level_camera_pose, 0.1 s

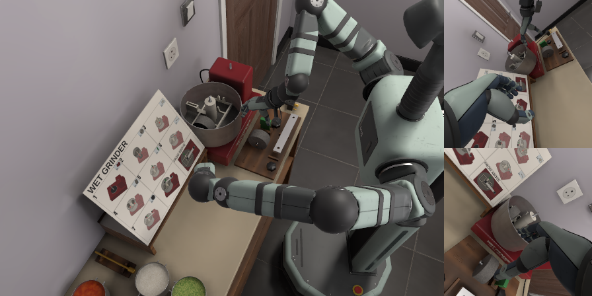R 81 1053 817, 0 100 1, -90 -1 43, 81, tips 13 -9 103, 18 88 105, 4 89 106, -11 89 102. L -69 939 497, -1 100 0, 9 1 -100, 45, tips 12 -11 104, 18 -68 106, 3 -68 105, -10 -69 102. Base. Camera 2085, -3 83 55, 100 4 0
R520763454500600501410499543081t500500500i500500500m500500500r500500500 L483735374499600500509501400045t500500500i500500500m500500500r500500500 B500500500

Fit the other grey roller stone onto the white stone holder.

R525773456501600500410500543081 Lm501500500
